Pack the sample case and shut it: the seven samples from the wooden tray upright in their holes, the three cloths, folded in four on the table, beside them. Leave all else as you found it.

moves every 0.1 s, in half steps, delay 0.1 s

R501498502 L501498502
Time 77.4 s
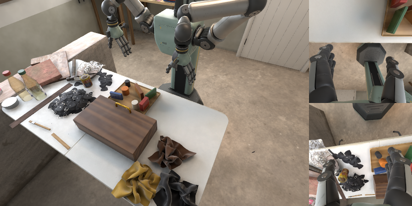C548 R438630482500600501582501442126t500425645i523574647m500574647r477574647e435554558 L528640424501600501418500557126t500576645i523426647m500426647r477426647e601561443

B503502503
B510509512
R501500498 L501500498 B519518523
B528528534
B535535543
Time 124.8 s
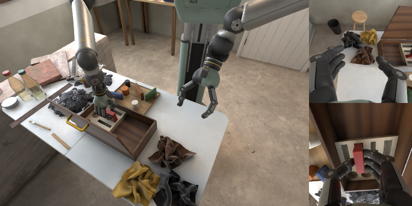C548 R435660381500600500448500415018t500479645i523514647m500515646r477516646e423549443 L530613344460571442418500557079t500549645i523452646m500453647r477452646e623522371

R501508502e505500489
R502508501
R504508501
R503508503
R501504502
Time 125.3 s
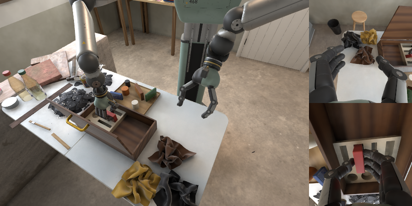C548 R435663381499600500448500415018t500479645i523514647m500515646r477516646e424550442 L530613344460571442418500557079t500549645i523452646m500453647r477452646e623522371

hold
R502498501
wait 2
Rt500510497i500495499m500495499r500495499
Rt500503499i500498500m500498500r500498500
Rt500499500i500501500m500501500r500501500
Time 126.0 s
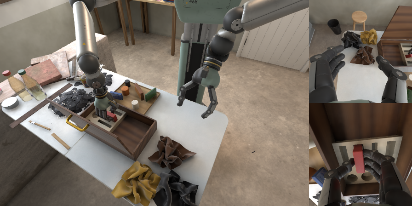C548 R435664381499600500448500415018t500479645i523514647m500515647r477516647e424550441 L530613344460571442418500557079t500549645i523452646m500453647r477452646e623522371

hold
Ri500501499m500501499r500501499
Rt500499500
Rt500497500i500503500m500503500r500503500
Rt500493500i500509500m500509500r500508500
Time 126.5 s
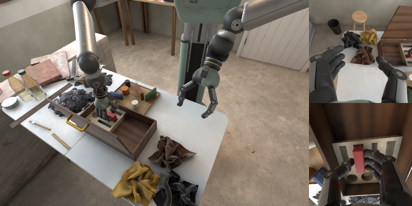C548 R435664381499600500448500415023t500476645i523517647m500517646r477518646e424550441 L530613344460571442418500557079t500549645i523452646m500453647r477452646e623522371

Rt500493500i500510500
Rt500496500i500507500
Rt500499500
Rt500501500
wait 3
R502490501
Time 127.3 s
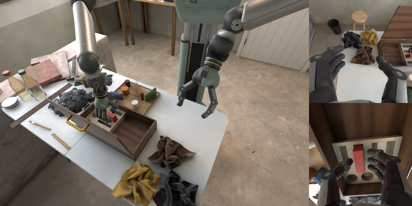C548 R435664381499600500448500415037t500472645i523526647m500526647r477526646e424550441 L530613344460571442418500557079t500549645i523452646m500453647r477452646e623522371

R502480501
R501466502
R503458503
R504468501
hold
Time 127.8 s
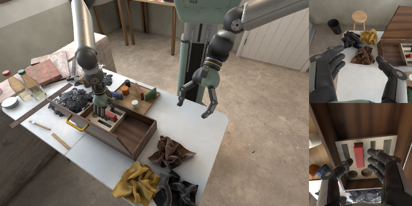C548 R435658381499600500448500415037t500472645i523526647m500526647r477526646e423547443 L530613344460571442418500557079t500549645i523452646m500453647r477452646e623522371

R501498502
hold
R503496503500498500500
R512484508500486500500
R521470515500474500500
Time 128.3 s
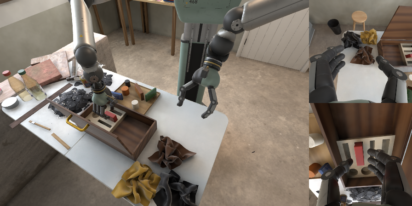C548 R435657381500600500448500414037t500472645i523526647m500526647r477526646e422547444 L530613344460571442418500557079t500549645i523452646m500453647r477452646e623522371

R526464518500468500500
R530466519500466500500
R533472521500466500500e496482505
R535480521500468500500e498484501
R538486520500468500500 L502498501
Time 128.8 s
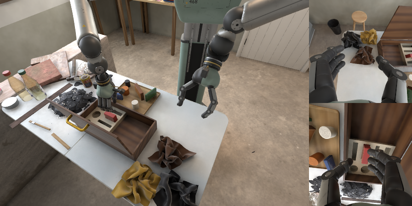C548 R441649385500600500475500403037t500472645i523526647m500526647r477526646e421543447 L530613344460571442418500557079t500549645i523452646m500453647r477452646e623522371

R539490522500468500500
R541494523500466500500
R542498521500466500500
R542500521500468500500
R542502521500468500500
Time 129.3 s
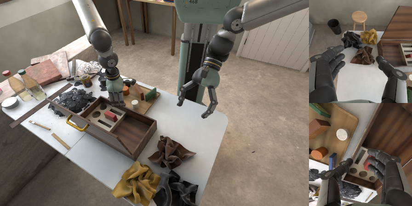C548 R452647391500600499506500400037t500472645i523526647m500526647r477526646e420541449 L530613344460571442418500557079t500549645i523452646m500453647r477452646e623522371

R542504521500468500500
R542506521500468500500
R540510520500468500500
R536518519500466500500e508500480
R531526516500466500500e511502476
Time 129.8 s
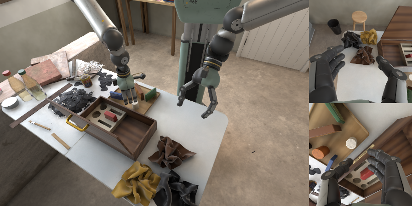C548 R462649396500600499536499407037t500472645i523526647m500526647r477526646e421542447 L530613344460571442418500557079t500549645i523452646m500453647r477452646e623522371

R528530513500468500500e511512478
R523534513500468500500e510520482
R519534512500470500500
R510520507500482500500
R505506504500494500500
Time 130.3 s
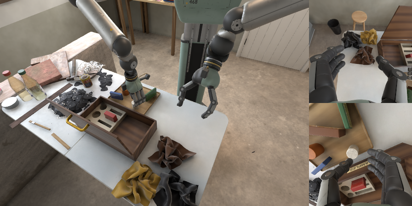C548 R469658400500600500562500422037t500472645i523526647m500526647r477526646e423545442 L530613344460571442418500557079t500549645i523452646m500453647r477452646e623522371

hold
R502498501500500500500
Rt500491500i500496501m500496501r500496501
Rt500488501i500497501m500497501r500497501
Rt500488501i500497501m500497501r500497501
